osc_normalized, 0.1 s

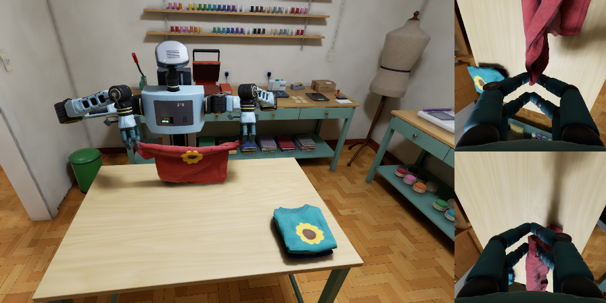R 392 -158 243, 25 12 -96, -97 0 -25, 0, tips 19 -4 131, 19 5 132, -19 8 130, -19 -7 130. L 388 341 246, 34 0 -94, -94 -1 -34, 0, tips 19 9 128, 19 -6 128, -19 -5 128, -19 5 128. Base. Camera 1333 112 788, -84 12 -53, 12 99 4

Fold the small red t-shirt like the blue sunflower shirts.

[0.000, 0.000, 0.000, 0.000, 0.000, 0.000, 1.00, 0.000, 0.000, 0.000, 0.000, 0.000, 0.000, 0.000, 0.000, 0.000, 0.000, 0.000, 0.000, 0.003, -0.010, 0.001, 0.000, 0.000, 0.000, 1.00, 0.000, 0.000, 0.000, 0.000, 0.000, 0.000, 0.000, 0.000, 0.000, 0.000, 0.000, 0.000, 0.000, 0.000, 0.000]
